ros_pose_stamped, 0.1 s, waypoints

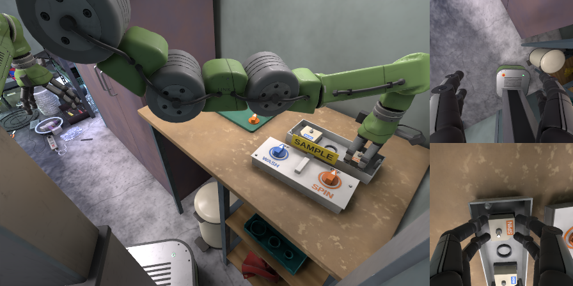R 84 -782 35, 0 0 -100, -55 83 0, 47, tips 18 -31 147, 18 32 146, -18 30 147, -18 -29 146. L 430 160 107, 0 0 -100, 0 -100 0, 126, tips 18 74 147, 18 -74 147, -18 -74 147, -18 74 147. Base. Camera -286 -339 524, 72 -6 -70, -13 -99 -5
right_pose: {position: {x: 0.0845, y: -0.7819, z: 0.0347}, orientation: {x: -0.288, y: 0.958, z: 0.002, w: 0.001}}
right_gripper: {position: 0.0469}
right_thumb: {thumb_x: 0.0184, thumb_y: -0.0306, thumb_z: 0.1465}
right_index: {index_x: 0.0184, index_y: 0.0323, index_z: 0.1464}
right_middle: {middle_x: -0.0184, middle_y: 0.0302, middle_z: 0.1465}
right_ring: {ring_x: -0.0184, ring_y: -0.0289, ring_z: 0.1463}
left_pose: {position: {x: 0.4297, y: 0.1600, z: 0.1073}, orientation: {x: -1.000, y: 0.000, z: 0.001, w: 0.001}}
left_gripper: {position: 0.1261}
left_thumb: {thumb_x: 0.0184, thumb_y: 0.0740, thumb_z: 0.1466}
left_index: {index_x: 0.0184, index_y: -0.0741, index_z: 0.1465}
left_middle: {middle_x: -0.0184, middle_y: -0.0741, middle_z: 0.1465}
left_ring: {ring_x: -0.0184, ring_y: 0.0741, ring_z: 0.1465}
base: {forward: 0.0000, left: 0.0000, turn_left: 0.000}

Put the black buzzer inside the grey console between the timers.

right_pose: {position: {x: 0.1044, y: -0.7698, z: 0.0638}, orientation: {x: -0.292, y: 0.956, z: 0.001, w: 0.001}}
right_gripper: {position: 0.0455}
right_thumb: {thumb_x: 0.0184, thumb_y: -0.0296, thumb_z: 0.1465}
right_index: {index_x: 0.0184, index_y: 0.0315, index_z: 0.1463}
right_ring: {ring_x: -0.0184, ring_y: -0.0290, ring_z: 0.1463}
left_pose: {position: {x: 0.4303, y: 0.1597, z: 0.1071}, orientation: {x: -1.000, y: 0.000, z: 0.001, w: 0.000}}
base: {forward: 0.0001, left: 0.0000, turn_left: 0.001}
